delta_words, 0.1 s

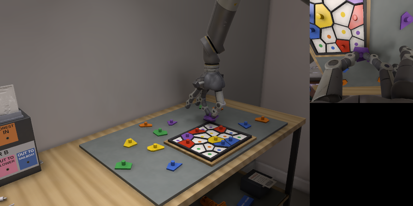R 220 403 1042, 0 100 0, -58 0 82, 9, tips 0 -18 176, 30 111 167, 0 15 178, -30 110 168. Base. Camera 487, -1 32 95, 100 4 0

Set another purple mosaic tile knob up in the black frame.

R left 3 down 7 near 18 cw 12 close 9t500503498i500501500m500493498r500500500 B500500500
